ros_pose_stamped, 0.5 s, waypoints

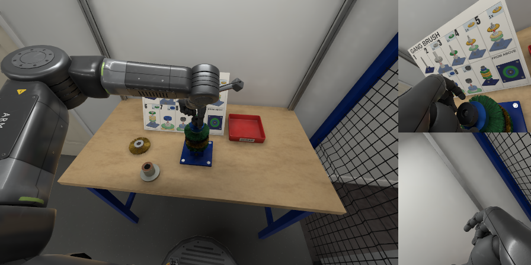R 375 -338 491, 65 74 -17, 76 -61 22, 42, tips 15 7 125, 15 85 126, 6 43 74, -10 40 66, -21 39 60. L 486 70 206, 0 0 -100, -89 -45 0, 34, tips 15 -14 124, 15 -84 126, 6 -44 74, -10 -40 66, -21 -39 60. Base. Head 7 46. Camera 79 8 574, 68 9 -73, 13 -99 0
right_pose: {position: {x: 0.3747, y: -0.3376, z: 0.4911}, orientation: {x: -0.655, y: -0.392, z: -0.615, w: 0.198}}
right_gripper: {position: 0.0420}
right_thumb: {thumb_x: 0.0153, thumb_y: 0.0074, thumb_z: 0.1246}
right_index: {index_x: 0.0151, index_y: 0.0853, index_z: 0.1255}
right_middle: {middle_x: 0.0061, middle_y: 0.0435, middle_z: 0.0741}
right_ring: {ring_x: -0.0098, ring_y: 0.0399, ring_z: 0.0662}
right_little: {little_x: -0.0212, little_y: 0.0389, little_z: 0.0598}
left_pose: {position: {x: 0.4861, y: 0.0701, z: 0.2062}, orientation: {x: -0.851, y: 0.526, z: 0.002, w: 0.001}}
left_gripper: {position: 0.0344}
left_thumb: {thumb_x: 0.0151, thumb_y: -0.0144, thumb_z: 0.1245}
left_index: {index_x: 0.0150, index_y: -0.0839, index_z: 0.1255}
left_middle: {middle_x: 0.0064, middle_y: -0.0437, middle_z: 0.0743}
left_ring: {ring_x: -0.0101, ring_y: -0.0401, ring_z: 0.0664}
left_little: {little_x: -0.0214, little_y: -0.0394, little_z: 0.0599}
base: {forward: 0.0000, left: 0.0000, turn_left: 0.000}
head: {pan: 0.127, tilt: 0.799}

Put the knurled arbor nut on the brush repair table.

right_pose: {position: {x: 0.3741, y: -0.3379, z: 0.4912}, orientation: {x: -0.655, y: -0.392, z: -0.615, w: 0.198}}
right_thumb: {thumb_x: 0.0153, thumb_y: 0.0072, thumb_z: 0.1246}
right_index: {index_x: 0.0152, index_y: 0.0855, index_z: 0.1255}
right_middle: {middle_x: 0.0061, middle_y: 0.0433, middle_z: 0.0748}
right_ring: {ring_x: -0.0098, ring_y: 0.0399, ring_z: 0.0655}
right_little: {little_x: -0.0206, little_y: 0.0389, little_z: 0.0599}
left_pose: {position: {x: 0.4858, y: 0.0700, z: 0.2065}, orientation: {x: -0.851, y: 0.526, z: 0.002, w: 0.002}}
left_gripper: {position: 0.0255}
left_thumb: {thumb_x: 0.0150, thumb_y: -0.0169, thumb_z: 0.1247}
left_index: {index_x: 0.0150, index_y: -0.0727, index_z: 0.1260}
left_middle: {middle_x: 0.0064, middle_y: -0.0438, middle_z: 0.0741}
left_ring: {ring_x: -0.0101, ring_y: -0.0401, ring_z: 0.0661}
left_little: {little_x: -0.0205, little_y: -0.0394, little_z: 0.0597}
base: {forward: 0.0002, left: -0.0001, turn_left: 0.000}
